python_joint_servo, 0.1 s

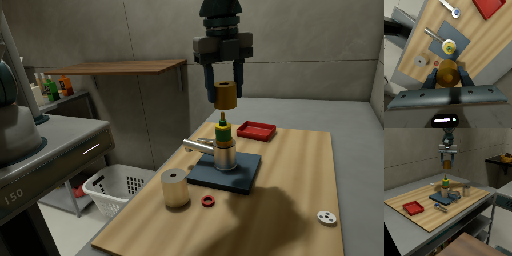R joints 5 33 45 100 -27 58 -82, 507 238 239, 0 1 -100, 75 66 0, 50. Torso joints 585. Base. Camera 681 -249 392, -43 81 -40, 90 43 -10
arm.servo_j([0.086, 0.579, 0.781, 1.747, -0.464, 1.008, -1.424])
arm.gripper.move(0.050)
torso.move(0.585)
base.move(0.000, 0.000, 0.000)

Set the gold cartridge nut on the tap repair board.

arm.servo_j([0.051, 0.566, 0.649, 1.744, -0.396, 0.973, -1.072])
arm.gripper.move(0.040)
